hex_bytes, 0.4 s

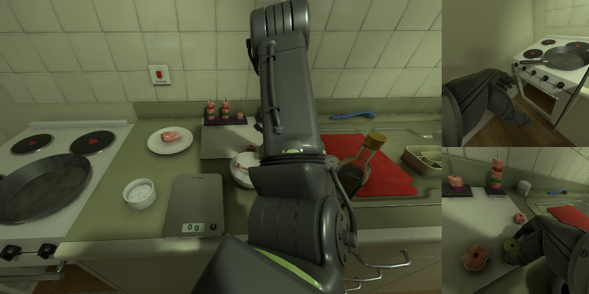R 192 476 559, -28 91 29, 72 0 70, 21, tips 12 14 105, 12 61 106, 5 36 62, -9 34 56, -18 32 50. L -501 287 -118, 17 88 44, 93 0 -37, 72, tips 13 3 104, 18 -82 105, 4 -82 105, -11 -82 102, -23 -83 89. Base. Head -58 40. Camera 498, 0 64 77, 100 0 0

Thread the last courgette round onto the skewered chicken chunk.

8E68266A8800800800F1880D89A7E781A7837DC8008007DC8008007CD80A80D7E68067FF8038008008001A2800800800800800800800800800800800800800800800800800800800800
